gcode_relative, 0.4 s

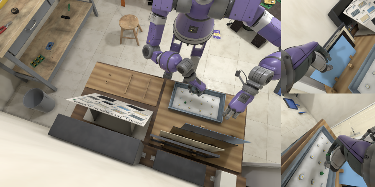R 403 117 925, 36 3 -93, 4 100 5, 2, tips 18 34 106, 18 57 108, 6 45 63, -10 42 56. L 523 263 1062, 34 1 -94, -86 41 -30, 15, tips 15 -32 125, 23 -62 125, 6 -61 125, -10 -40 66. Camera 836 -28 1853, -34 -18 -92, -31 95 -7

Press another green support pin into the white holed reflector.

T1 G91 G1 X2.7 Y75.6 Z-18.2 A-0.1 B2.3 C3.0 S0.0
T1 M100 (thumb) -1.1 -0.5 0.5
T1 M100 (index) 0.9 -0.2 -1.1
T1 M100 (middle) 0.0 1.0 -0.5
T1 M100 (ring) 0.0 1.3 -0.5
T2 G91 G1 X0.0 Y0.0 Z0.0 A0.0 B0.0 C0.0 S13.8
